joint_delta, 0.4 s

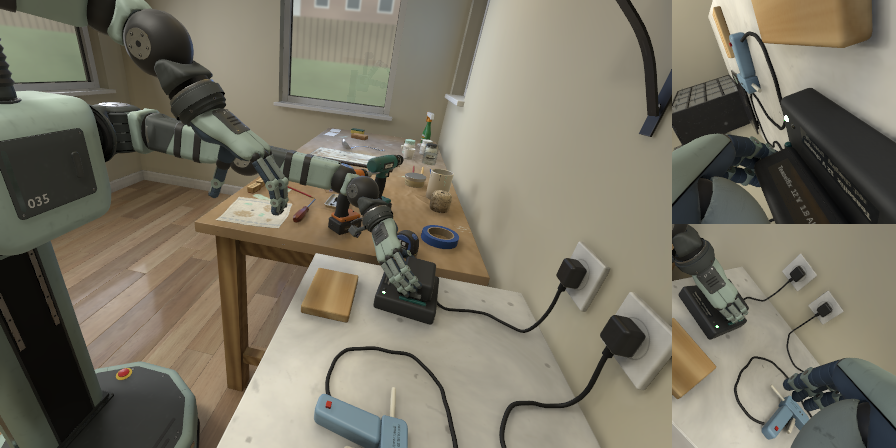R joints 153 9 56 99 57 -20 -1, 504 -40 239, 0 0 -100, 100 0 0, 81, tips 13 -10 103, 18 89 104, 3 90 105, -11 90 102. L joints 90 8 6 15 -47 -24 -84, 767 124 58, 81 -5 -59, 9 100 3, 81, tips 14 20 98, 18 -93 102, 3 -89 105, -10 -90 102. Torso joints 657. Camera 691 -425 416, -14 89 -44, 97 20 10

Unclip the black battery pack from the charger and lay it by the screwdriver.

R498498499497499500499500 L498502520501513487483498t499480506i499520506m500516501r500507502
